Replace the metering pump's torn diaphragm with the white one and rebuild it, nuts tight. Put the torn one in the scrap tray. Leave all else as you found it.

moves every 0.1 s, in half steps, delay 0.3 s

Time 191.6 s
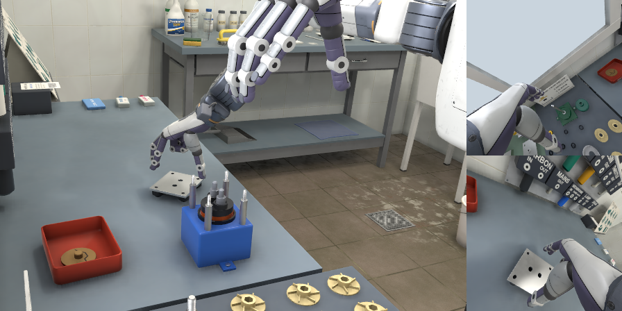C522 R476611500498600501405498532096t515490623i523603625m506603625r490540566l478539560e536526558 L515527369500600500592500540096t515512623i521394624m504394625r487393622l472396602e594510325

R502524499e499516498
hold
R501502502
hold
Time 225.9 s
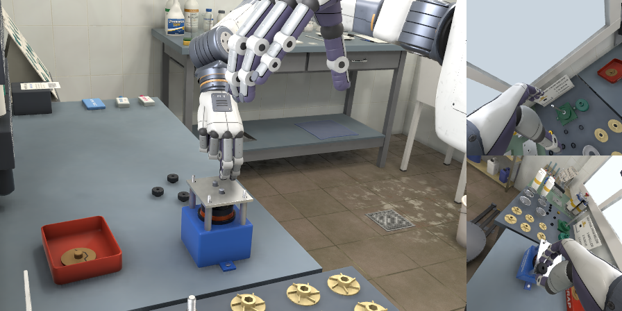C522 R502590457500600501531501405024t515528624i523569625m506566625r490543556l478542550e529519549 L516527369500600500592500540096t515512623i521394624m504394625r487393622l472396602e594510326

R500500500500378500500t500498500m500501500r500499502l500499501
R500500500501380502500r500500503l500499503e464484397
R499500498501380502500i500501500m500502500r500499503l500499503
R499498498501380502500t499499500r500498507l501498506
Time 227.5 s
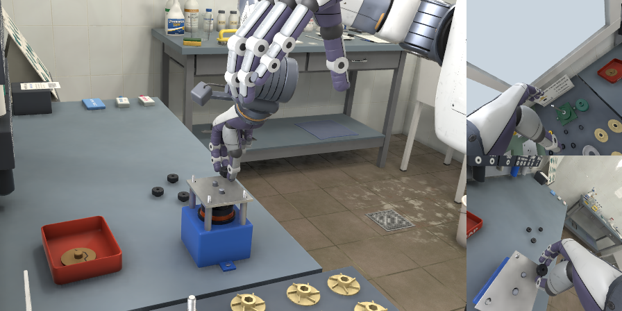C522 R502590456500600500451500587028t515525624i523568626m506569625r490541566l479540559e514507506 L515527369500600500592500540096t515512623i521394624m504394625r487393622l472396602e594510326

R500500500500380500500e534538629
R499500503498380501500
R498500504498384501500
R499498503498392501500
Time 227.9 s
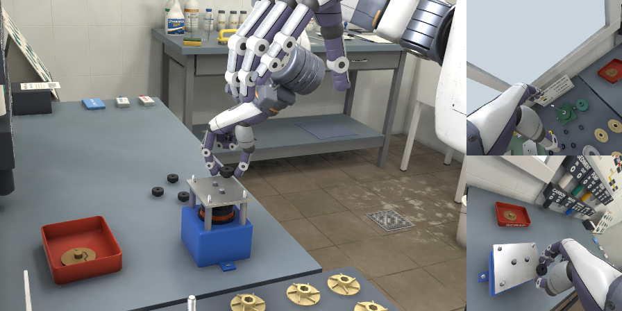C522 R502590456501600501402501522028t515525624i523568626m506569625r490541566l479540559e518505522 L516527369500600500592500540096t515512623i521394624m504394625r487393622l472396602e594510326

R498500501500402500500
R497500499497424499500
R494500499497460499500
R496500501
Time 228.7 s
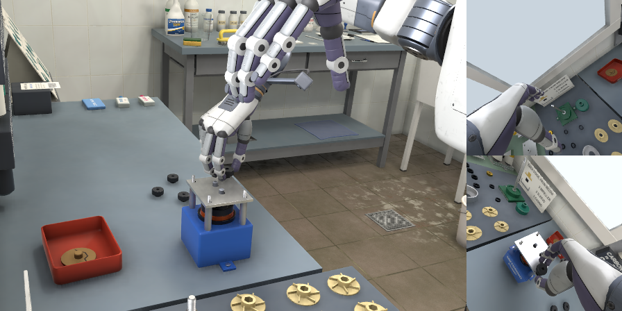C522 R502590457500600500432500426028t515525624i523568626m506569625r490541566l479540559e532512551 L515527369500600500592500540096t515512623i521394624m504394625r487393622l472396602e594510326

R500500500500502500500t500508501
R500500500500504500500t500504500i500493499m500495500
R501500502500504500500t500505500i500499500m500494500
R501500502500506500500t501506498i500495499m500497499e501514504
R500500500500520500500t502514496i499491498m500495498r500500497l500500498e496528501
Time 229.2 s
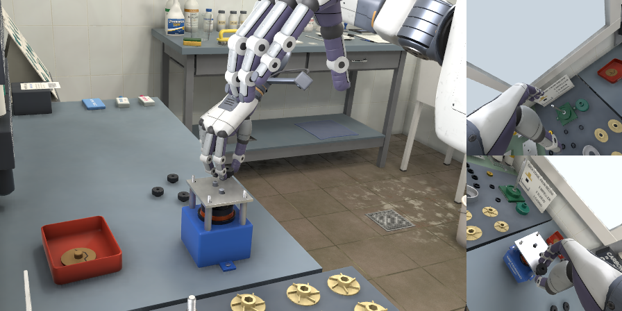C522 R502590457500600500432500426023t515528625i523565626m506566626r490541566l479540559e532512552 L515527369500600500592500540096t515512623i521394624m504394625r487393622l472396602e594510326

R500500500500538500500t502517494i498489496m500493496
R500500500500568500500t502516495i498490497r500500497l501500497e473526470
R502500499500598500500t502516495i498489497m500492497r500500497
R501500497500616500500l501501498
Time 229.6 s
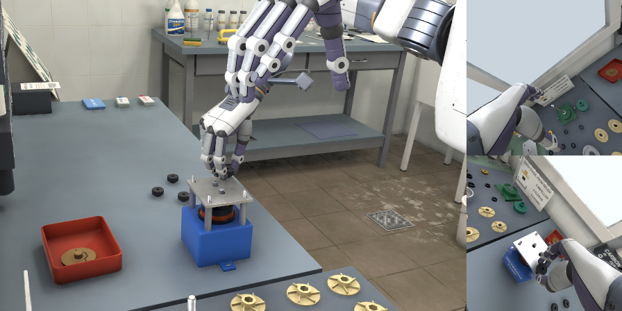C522 R502590457500600500428500431018t515531624i524564626m506564626r490541565l479540559e532515552 L515527369500600500592500540096t515512623i521394624m504394625r487393622l472396602e594510326

R499500498500620500500t502518494i498487496m500491496r500500497l500500498
R499500498500622500500t503521493m499490496l500500498e444490378
R499500498503620501500t503523492i498487496m499490496r500501497l500500498
R498500497502620499500t504523492l500501498e467480387
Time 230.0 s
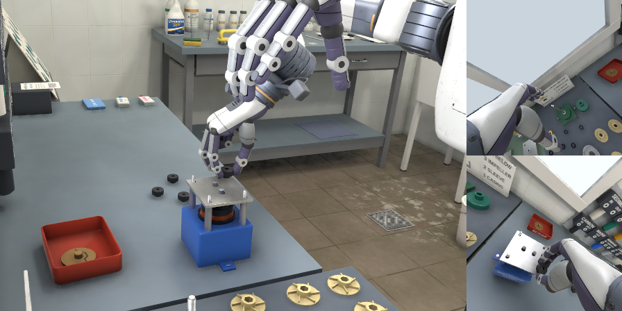C522 R502590456500600500401500484017t515531624i524563626m506563625r490541561l479540555e524519541 L515527369500600500592500540096t515512623i521394624m504394625r487393622l472396602e594510326

R496500498502620499500r500501498l500501498e480458395
R497498499502620499500r500501498e491448405
R497498499502624499500e495470428
R496498501500622500500
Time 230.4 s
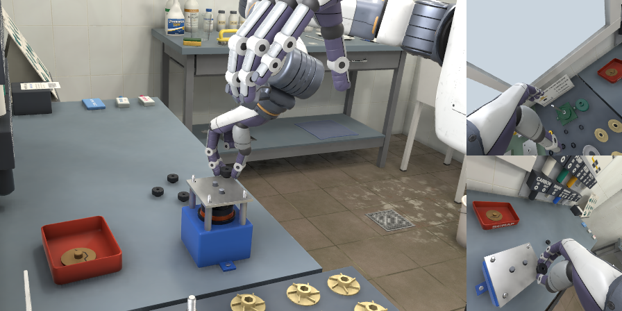C522 R502590456500600499422500563016t514531624i524562626m505563625r490541558l479540553e515518519 L516527369500600500592500540096t515512623i521394624m504394625r487393622l472396602e594510326

R496500501499622498500
R494500502499620498500
R494498502499622498500
R495500503500622500500
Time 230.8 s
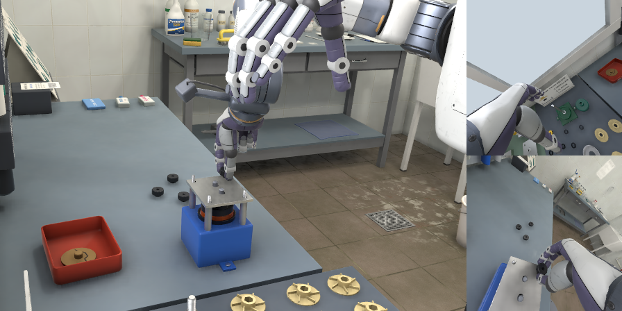C522 R502590456499600500495500600016t514531624i525562626m505563625r490542556l478541551e513512505 L516527369500600500592500540096t515512623i521394624m504394625r487393622l472396602e594510326

R495500503498622501500
R498498504498620501500t506523492i497487495r499501499l500501499
R496498505497622499500
R496500505497622499500
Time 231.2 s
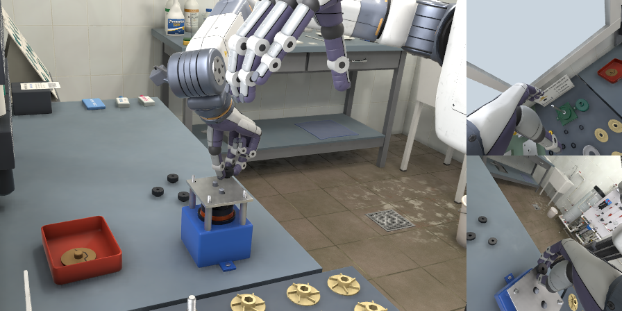C522 R502590456500600501570500571016t513531624i524562626m505563625r490542556l478541551e512518507 L516527369500600500592500540096t515512623i521394624m504394625r487393622l472396602e594510326

R498500504498624501500e529498596
R498498504498622501500
R498498504498622501500
R499498506497624502500
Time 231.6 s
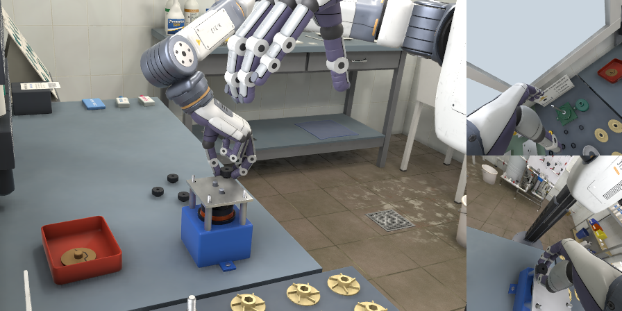C522 R502590456500600501600500496016t514531624i524562626m505563625r490543556l478542551e515521520 L515527369500600500592500540096t515512623i521394624m504394625r487393622l472396602e594510326

R501498504497622502500
R501498504496608501500e553484578
R499498503498596501500
R499498503498582501500
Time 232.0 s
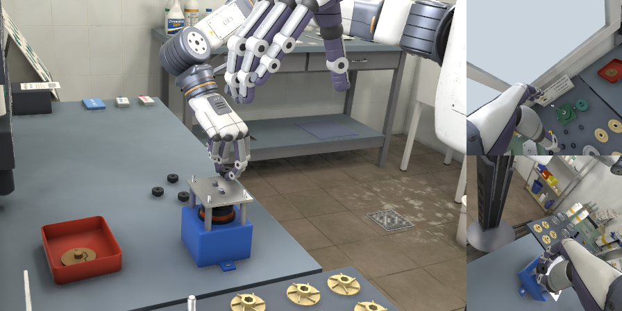C522 R502590456500600502564501423016t515532624i524563626m505563625r490543556l478542551e523520539 L515527369500600500592500540096t515512623i521394624m504394625r487393622l472396602e594510326

R501498502498554501500
hold
R499498503498504501500
hold
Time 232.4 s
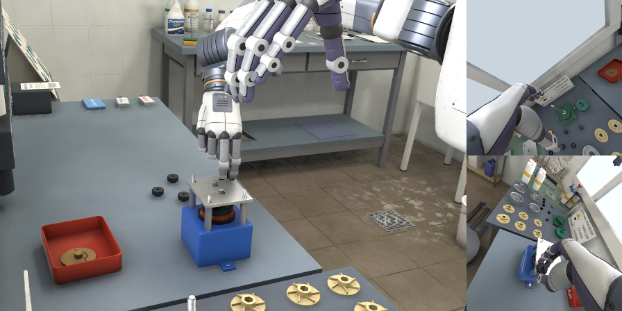C522 R502590457500600501502501400016t515532624i524563626m505563625r490543556l478542551e531517551 L515527369500600500592500540096t515512623i521394624m504394625r487393622l472396602e594510326

R501498502
Rt502511497i499492498m500495498
R500498500498496501500t500501500i500501500m500499500
R500498500498486501500t500498500i500502500m500502500
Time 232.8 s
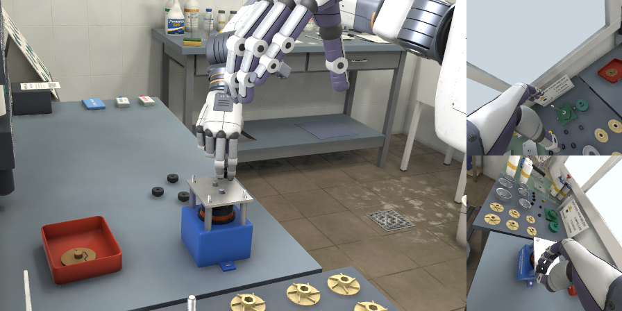C522 R502590457500600501492501400016t515532624i524563626m505563625r490543556l478542551e532516552 L515527369500600500592500540096t515512623i521394624m504394625r487393622l472396602e594510326

R498498501500470500500t500496500i500504500m500504500
R498500501500442500500t500494500i500506500m500506500r500499502l500499501
R497500499500410500500t500495500i500504500m501506500r501497503l501497503e465532459
R496500498500388500500i500501500m501503500r500498506l500499504
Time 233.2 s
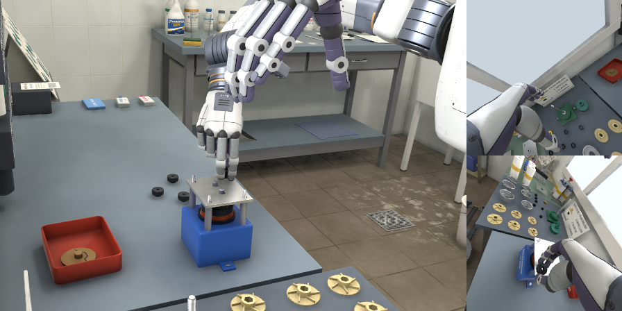C522 R502590457500600500499500400021t515530625i524565626m505565626r490543556l478542551e532516552 L515527370500600500592500540096t515512623i521394624m504394625r487393622l472396602e594510326

R496500498500382500500m501499500r500499504l500499503
R498500497500380500500l501499506
R501500497500380500500r500500502e452498397
R499500498502380499500r500500502
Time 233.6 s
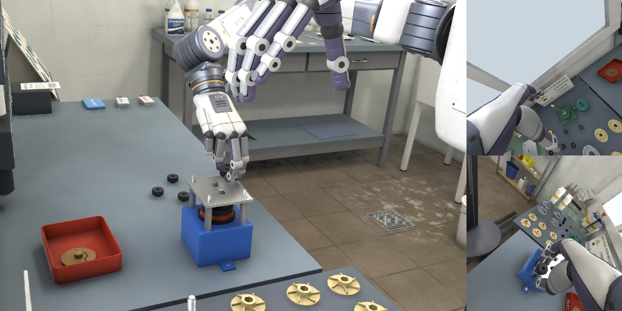C522 R502590457500600500558500418031t515525625i524570626m506571626r490540560l478540554e526521544 L515527370500600500592500540096t515512623i521394624m504394625r487393622l472396602e594510326

R497498499503378501500r500500502e469486400
R497498499501380502500r500500502
R500500500501380502500r500500502e484478419
R500502500501382502500r500500502
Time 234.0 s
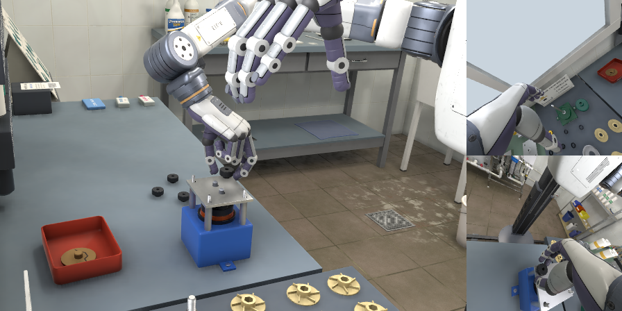C522 R502590456500600499599500488029t515525625i524569626m506569626r490540563l479539559e516522525 L516527369500600500592500540096t515512623i521394624m504394625r487393622l472396602e594510326

R500498500502380503500e496466445
R498500501502380503500e502450453
R498498501501380502500
R500498500500380500500e507460488
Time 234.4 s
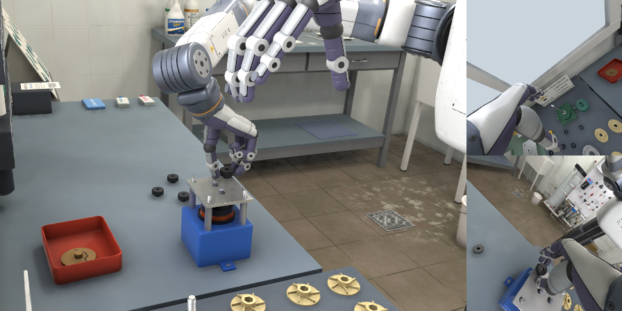C522 R502590456501600499576500566029t515525625i524569626m506569626r490540565l479539559e513519509 L515527369500600500592500540096t515512623i521394624m504394625r487393622l472396602e594510326

R501500502500380500500
R501500502501382502500
R501500502500380500500
R500500500500380500500
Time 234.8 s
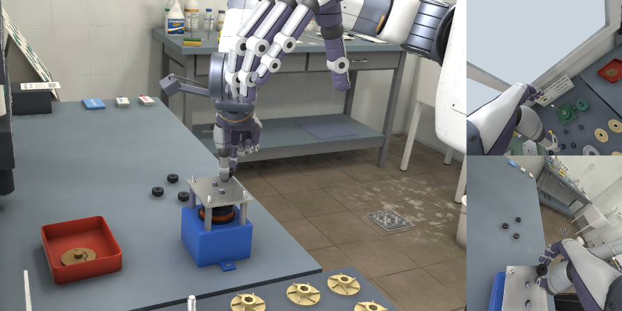C522 R502590456500600499501501600029t515525625i524569626m506569626r490540566l479539559e513511504 L516527369500600500592500540096t515512623i521394624m504394625r487393622l472396602e594510326

R500500500500382500500
R501500502500382500500
R503500501500382500500e529528618
R501500502500380500500
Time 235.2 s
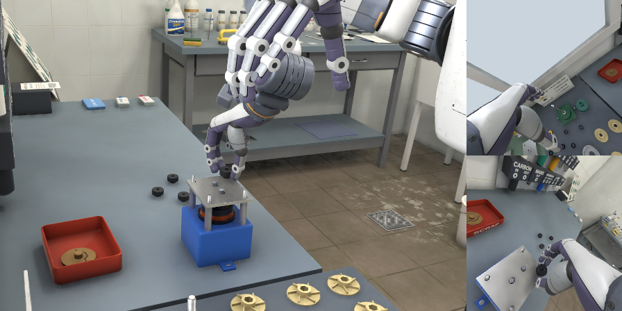C522 R502590456500600500427500568029t515525625i524569626m506569626r490540566l479539559e515506511 L515527369500600500592500540096t515512623i521394624m504394625r487393622l472396602e594510326

R498500504498380501500
R497498502498386501500
R498500501498398501500
R498500501498408501500
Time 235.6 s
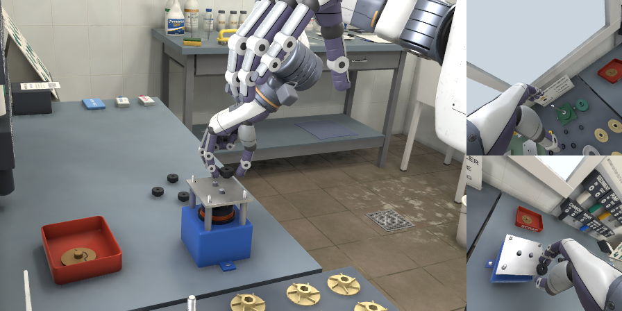C522 R502590456501600501400501491029t515525625i524569626m506569626r490540566l479539559e521509532 L515527369500600500592500540096t515512623i521394624m504394625r487393622l472396602e594510326

R496500501497442499500
R496500501497476499500
hold
R498500501
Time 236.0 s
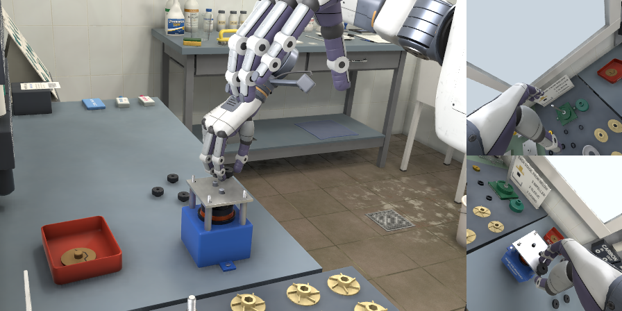C522 R502590457500600501429500430029t515525625i524569626m506569626r490540566l479539559e531512550 L516527369500600500592500540096t515512623i521394624m504394625r487393622l472396602e594510326

hold
hold
R500500500500502500500t500506500i500492500m500494500
R500500500500504500500
R503500501500504500500i500492499m500494500e500510500
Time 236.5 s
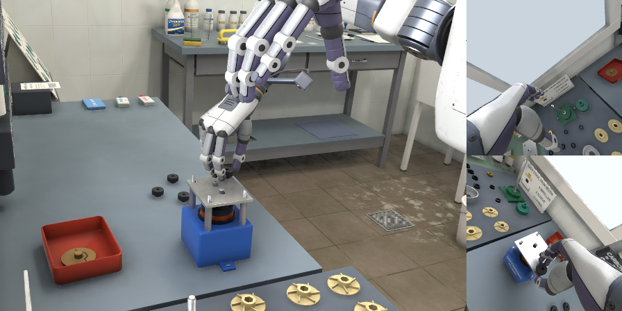C522 R502590457500600500433500426029t515525625i524569626m506569626r490540566l479539559e533512552 L516527369500600500592500540096t515512623i521394624m504394625r487393622l472396602e594510326

R503500501500508500500i499497499m500499500e499516503
R501500502500520500500t501508498i498492498m500495498r500500499e497526502
R501500502502540499500t502517495i498488497m499491496r500500497l500500498e487526492
R503502501502572499500t503523492i498485495m499488495l501500497e468524464
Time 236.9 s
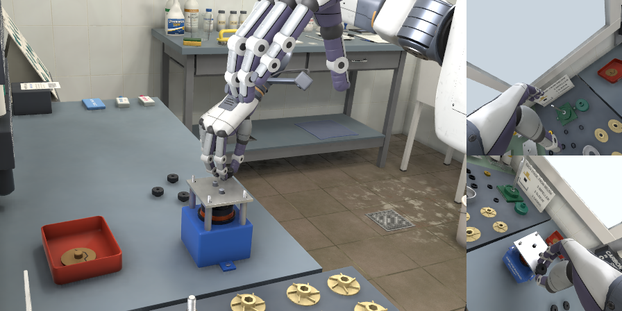C522 R502590456500600500431500428020t515529625i525564626m507564626r490540566l479539559e533513552 L515527369500600500592500540096t515512623i521394624m504394625r487393622l472396602e594510326

R502502499500600500500r500500497
R501500497500616500500i497485494r500500497l501501497
R501500497500620500500i496486495
R499500498503622501500t505521492r500500497l500500498e444492374
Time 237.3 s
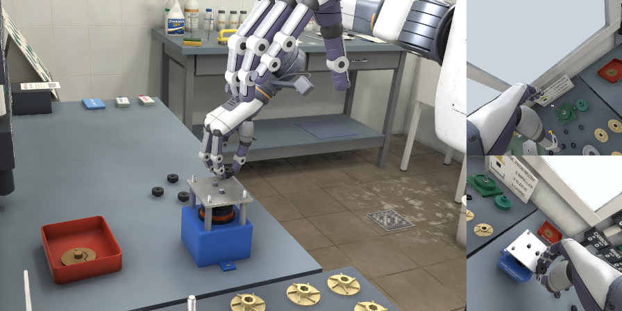C522 R502590457501600500410501457016t514532624i525563626m506562625r490540563l479539557e530518549 L515527370500600500592500540096t515512623i521394624m504394625r487393622l472396602e594510326

R499500498503622501500l500500498
R499500498503620501500r500501497l500500498e469478386
R499500498502620499500e481460394
R497500499502622499500t506522493m500491496l500501498e492446406
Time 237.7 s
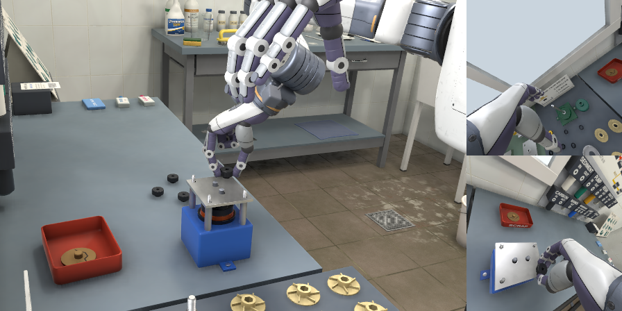C522 R502590456500600499407500538016t513531624i524562626m506562625r490540560l479539554e518518529 L515527369500600500592500540096t515512623i521394624m504394625r487393622l472396602e594510326

R497500499500622500500e496474433
R497498499500622500500r499501499
R496500501500620500500
R496500501499622498500t505522492r500501499l500501499
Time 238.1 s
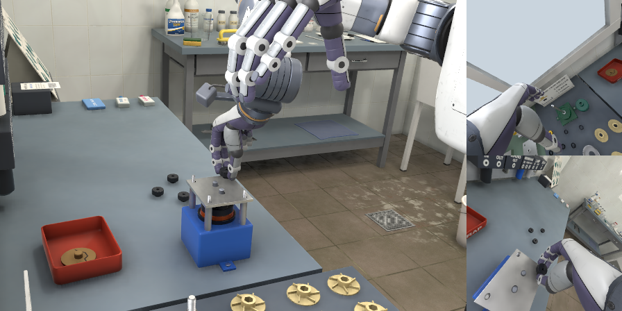C522 R502590456500600500466500594016t514531624i524562626m506562625r490541557l479540552e514512509 L516527369500600500592500540096t515512623i521394624m504394625r487393622l472396602e594510326

R496500501500620500500
R497500502500620500500
R497500502498620501500
R495500503498622501500
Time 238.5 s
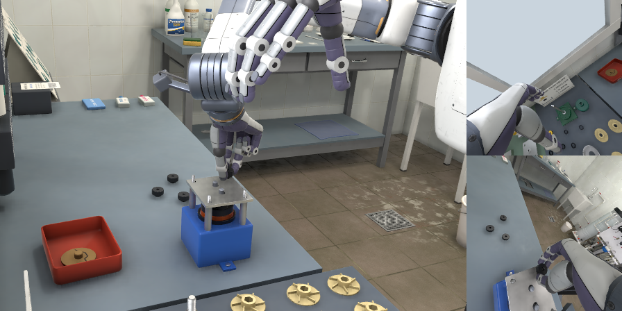C522 R502590456500600500547500588016t514531624i524562626m506562625r490542556l478541551e513515504 L515527369500600500592500540096t515512623i521394624m504394625r487393622l472396602e594510326

R498500504498620501500
R498500504498620501500
R498500504498622501500e529498596
R498500504498622501500
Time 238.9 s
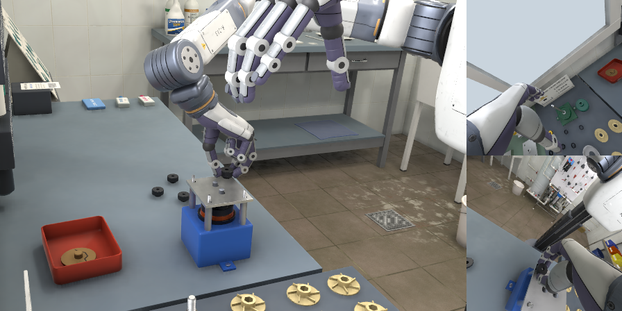C522 R502590456500600501597500525016t514531624i524562626m506563625r490542556l478541551e513520512 L516527369500600500592500540096t515512623i521394624m504394625r487393622l472396602e594510326

R499500506498620501500
R499500506497622502500
R501500504497620502500
R501500504498608501500
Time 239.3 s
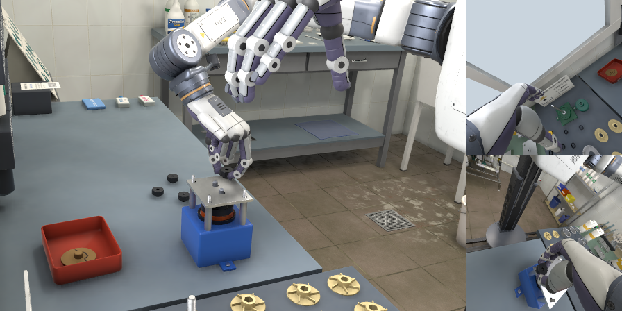C522 R502590456500600501583500445016t514531624i524562626m506563625r490542556l478541551e518520530 L515527369500600500592500540096t515512623i521394624m504394625r487393622l472396602e594510326

R499502503499594503500e540474548
R499500503499578503500
R501500502498546501500
R499500503498518501500
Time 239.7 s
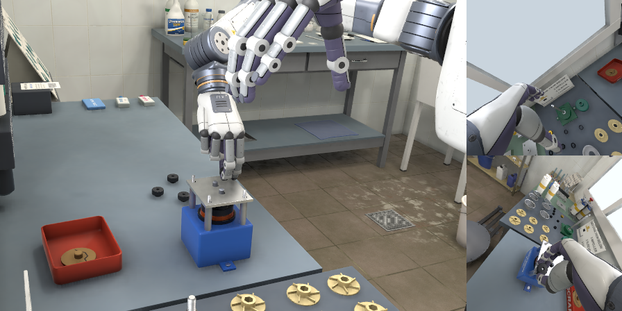C522 R502590457501600501521501402016t514532624i524563626m506563625r490542556l478541551e528519548 L516527369500600500592500540096t515512623i521394624m504394625r487393622l472396602e594510326

hold
hold
Rt505519493r499501500
Rt502509497i499493498m500495498r500501500
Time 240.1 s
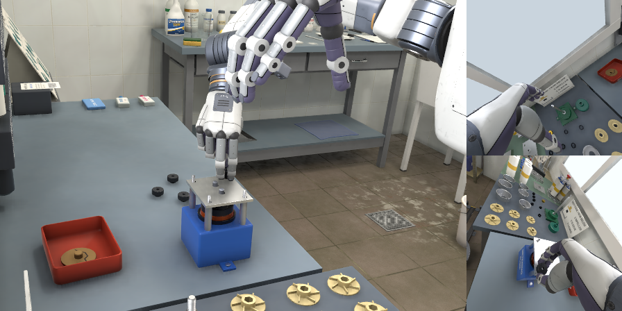C522 R502590457501600500492500400016t514532624i524563626m506563625r490542556l478541551e532515552 L515527369500600500592500540096t515512623i521394624m504394625r487393622l472396602e594510326

R498500501498492501500t500499500i500501500m500501500r500499500
R498500501498476501500t500498500i500503500m500502500r500499500
R498500501501456502500t500496500i500504500m500504500
R498502501501428502500t500495500i499506499m500506500r500499502l500499502e471528469
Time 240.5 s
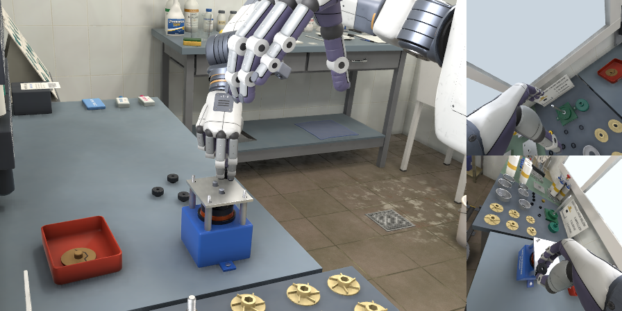C522 R502590457501600500492500400017t514531624i524563626m506563625r490543556l478541551e532515552 L515527369500600500592500540096t515512623i521394624m504394625r487393622l472396602e594510326

R499502498500402500500m500505500r500499504l500498505
R499500498500390500500i500502499m500502500l500499504
R499498498500386500500i500499500r500499506l501499506
R499500498500384500500m500499500
